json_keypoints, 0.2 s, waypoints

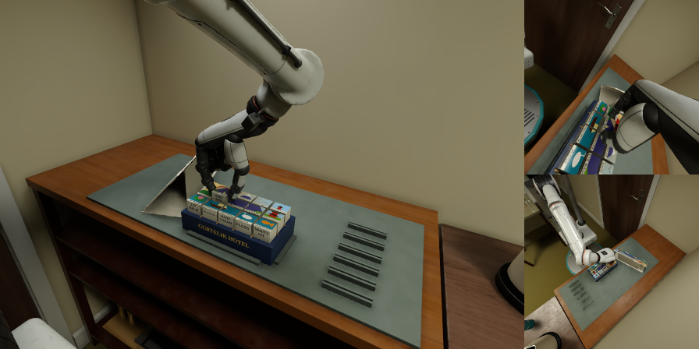R 527 49 110, 1 1 -100, -1 100 1, 19, tips 22 38 177, 22 93 178, 9 64 89, -15 60 80, -31 59 72. Base. Camera 80 -277 436, 79 40 -46, 47 -88 5
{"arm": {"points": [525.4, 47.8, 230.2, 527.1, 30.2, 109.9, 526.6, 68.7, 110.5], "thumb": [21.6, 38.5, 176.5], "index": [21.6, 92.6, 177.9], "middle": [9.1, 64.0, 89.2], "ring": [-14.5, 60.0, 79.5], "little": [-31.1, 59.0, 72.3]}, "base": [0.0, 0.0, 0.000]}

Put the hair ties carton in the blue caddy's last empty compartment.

{"arm": {"points": [525.3, 46.8, 227.3, 527.0, 37.6, 107.1, 526.7, 60.9, 107.5], "thumb": [22.1, 44.0, 175.5], "index": [22.1, 88.2, 176.9], "middle": [9.1, 64.0, 89.1], "ring": [-14.8, 60.5, 79.1], "little": [-30.3, 58.6, 73.0]}}
